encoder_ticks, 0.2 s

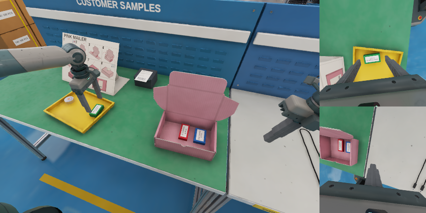R joints 108 62 -110 121 -77 69 -122, 508 -276 161, 1 26 -97, -5 -97 -26, 0. L joints 96 64 -108 95 92 -77 -59, 588 476 79, 0 0 -100, -100 -1 0, 94. Torso joints 682. Base. Head 14 45. Camera 134 20 610, 68 17 -71, 24 -97 0
3271,2754,798,3419,1169,2838,655,0,3143,2781,821,3130,3092,1167,1372,94,682,0,0,2048,2208,2561

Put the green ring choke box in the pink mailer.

3274,2755,799,3419,1172,2840,655,0,3137,2779,805,3102,3090,1190,1344,94,680,0,0,2048,2208,2561
